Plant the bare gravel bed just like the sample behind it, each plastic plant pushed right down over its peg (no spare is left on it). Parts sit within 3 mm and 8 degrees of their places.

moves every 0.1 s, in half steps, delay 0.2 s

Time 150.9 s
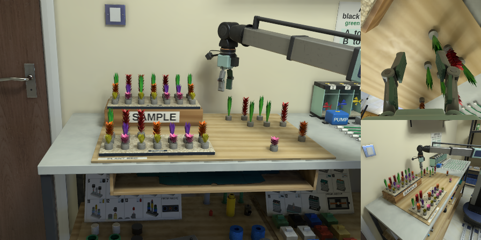C517 R551574613499600500563501578049e566520593

hold
hold
hold
hold
R500542500
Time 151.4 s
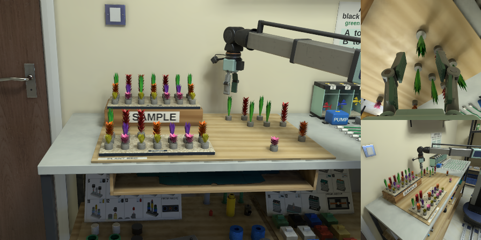C517 R555577616500600500563500578049e569522596

R500582500
R500618500
R498622501
R500596500
R500564500
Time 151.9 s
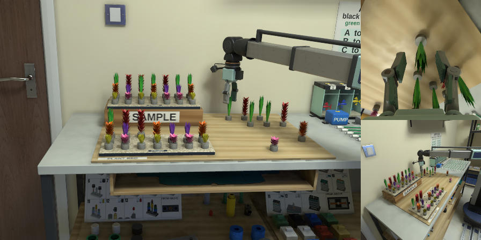C517 R555592616500600500563500578049e569535596

hold
hold
hold
R500500500500500500471
R500500500
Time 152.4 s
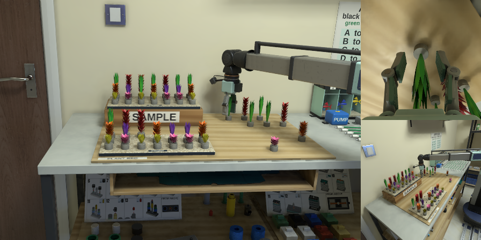C517 R555600616500600500563500578049e569543596

hold
hold
hold
hold
R499496498
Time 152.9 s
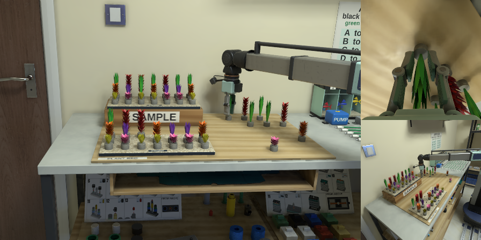C517 R555600616500600500563500578023e569543596

R496476493
R488454484
R474436462
R458432441
R441438421
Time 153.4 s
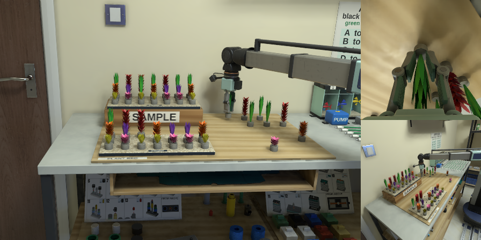C517 R553594614500600500563500578023e568538594

R429448405
R419460397
R411468393
R409476392
R405482394
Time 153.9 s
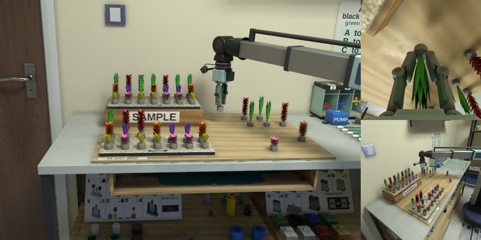C517 R540584596500600500563500578023e556529577

R402488396
R400490397
R397492400
R396494402
R393494404
